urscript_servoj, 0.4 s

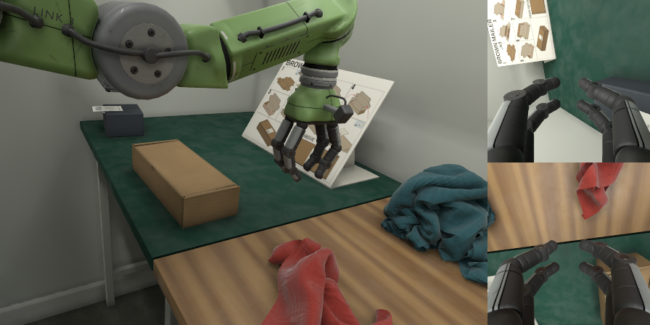R joints 24 -2 67 43 129 136 -40, 507 -391 133, 0 0 -100, -82 58 0, 30, tips 18 -23 147, 18 23 146, -18 23 146, -18 -23 147. L joints 21 1 64 29 76 -85 -47, 678 223 167, 59 -57 -58, -41 40 -82, 24, tips 19 20 147, 18 -20 146, -18 -20 147, -18 20 147. Torso joints 751. Base. Camera -58 -574 371, 81 44 -38, 51 -86 9
servoj([0.4273, -0.0420, 1.1725, 0.7421, 2.2532, 2.3720, -0.7035]) # right
rq_move(195) # right
set_thumb([0.018, -0.023, 0.147]) # right
set_index([0.018, 0.023, 0.146]) # right
set_middle([-0.018, 0.023, 0.146]) # right
set_ring([-0.018, -0.023, 0.147]) # right
servoj([0.3630, 0.0147, 1.1188, 0.4993, 1.3288, -1.4881, -0.8269]) # left
rq_move(206) # left
set_thumb([0.019, 0.020, 0.147]) # left
set_index([0.018, -0.020, 0.146]) # left
set_middle([-0.018, -0.020, 0.147]) # left
set_ring([-0.018, 0.020, 0.147]) # left
set_torso([0.751])
set_base([0.000, 0.000, 0.0000])

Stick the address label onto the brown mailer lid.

servoj([0.4328, -0.0071, 1.1410, 0.7236, 2.2659, 2.3553, -0.6967]) # right
set_ring([-0.018, -0.022, 0.147]) # right
servoj([0.3495, 0.0313, 1.1051, 0.4913, 1.3157, -1.4739, -0.8263]) # left
set_thumb([0.019, 0.021, 0.147]) # left
set_index([0.018, -0.020, 0.147]) # left
set_ring([-0.018, 0.021, 0.147]) # left
set_base([-0.049, 0.037, 0.1594])
